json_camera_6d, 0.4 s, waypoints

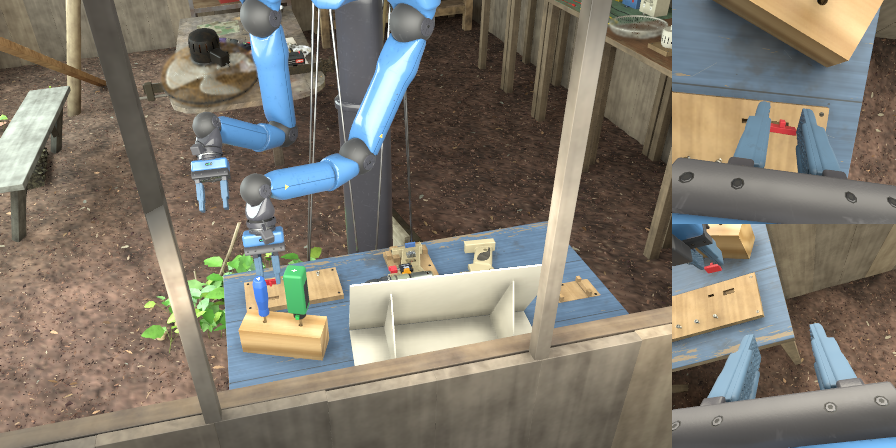R -321 -48 1622, 12 97 -19, -99 12 -3, 51. L -161 133 1495, 11 96 27, -99 13 -5, 29. Base. Camera 1854, -7 -82 -56
{"right": {"position": [-0.321, -0.048, 1.622], "rotation": [0.009, -0.191, -0.982, -0.992, 0.120, -0.032], "gripper": 0.051}, "left": {"position": [-0.161, 0.133, 1.495], "rotation": [0.085, 0.265, -0.960, -0.990, 0.129, -0.052], "gripper": 0.029}, "base": [0.000, 0.000, 0.000]}

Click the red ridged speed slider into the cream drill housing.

{"right": {"position": [-0.219, -0.020, 1.626], "rotation": [0.239, -0.271, -0.933, -0.888, 0.329, -0.323], "gripper": 0.000}, "left": {"position": [-0.064, 0.103, 1.473], "rotation": [0.074, 0.276, -0.958, -0.993, 0.104, -0.046], "gripper": 0.000}, "base": [0.000, 0.000, 0.000]}
